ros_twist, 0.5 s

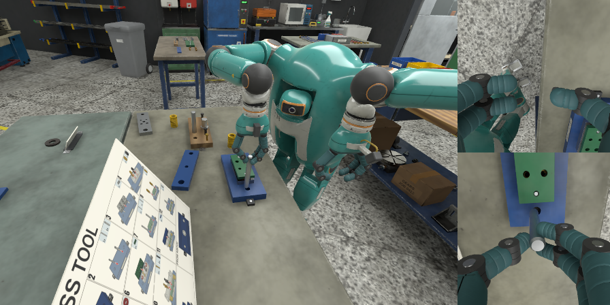R 441 115 146, -1 -1 -100, -90 43 0, 3, tips 0 -10 145, 12 11 146, -12 9 145. L 348 330 176, 0 0 -100, 89 -45 0, 30, tips 0 24 130, 12 -23 131, -12 -23 131. Base. Camera 834 517 553, -51 -65 -57, -80 60 3

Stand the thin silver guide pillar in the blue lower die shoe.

right_twist: {linear: {x: -0.001, y: 0.002, z: -0.005}, angular: {x: 0.00, y: 0.01, z: 0.00}}
right_gripper: {position: 0.000}
right_thumb: {thumb_x: 0.000, thumb_y: 0.000, thumb_z: 0.000}
right_index: {index_x: 0.000, index_y: 0.000, index_z: 0.000}
right_middle: {middle_x: 0.000, middle_y: 0.000, middle_z: 0.000}
left_twist: {linear: {x: 0.000, y: 0.000, z: 0.000}, angular: {x: 0.00, y: 0.00, z: 0.00}}
left_gripper: {position: 0.030}
left_thumb: {thumb_x: 0.000, thumb_y: 0.000, thumb_z: 0.000}
left_index: {index_x: 0.000, index_y: 0.000, index_z: 0.000}
left_middle: {middle_x: 0.000, middle_y: 0.000, middle_z: 0.000}
cmd_vel: {linear: {x: 0.000, y: 0.000}, angular: {z: 0.000}}
